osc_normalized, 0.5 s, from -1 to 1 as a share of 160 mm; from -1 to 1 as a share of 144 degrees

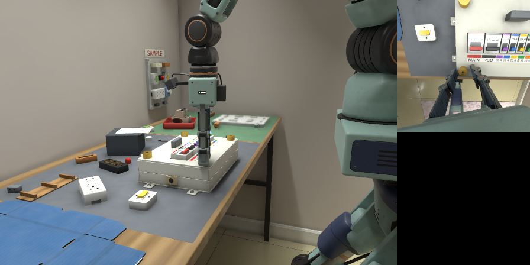R 395 76 875, 0 0 -100, 27 -96 1, 40. Base. Camera 157 722 1093, 35 -91 -23, -93 -36 -2

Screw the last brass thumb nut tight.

[0.004, 0.000, 0.039, 0.000, 0.000, 0.000, 0.43, 0.000, 0.000, 0.000]
